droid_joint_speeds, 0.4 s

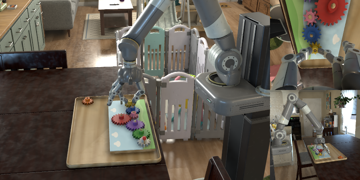R joints 8 17 -13 127 -5 40 -20, 474 -148 62, 1 -2 -100, 97 -26 1, 16, tips 0 -20 175, 30 97 176, 0 18 178, -30 95 176. Torso joints 810. Base. Camera 815 1260 845, -22 -86 -45, -97 26 -1

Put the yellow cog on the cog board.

[0.01, 0.05, 0.01, 0.00, 0.04, -0.06, 0.01, 0.99, 0.000, 0.000, 0.000, 0.000, 0.000, 0.000, 0.000, 0.000, 0.000, 0.000, 0.000, 0.000, 0.000, 0.000, 0.000, 0.000]
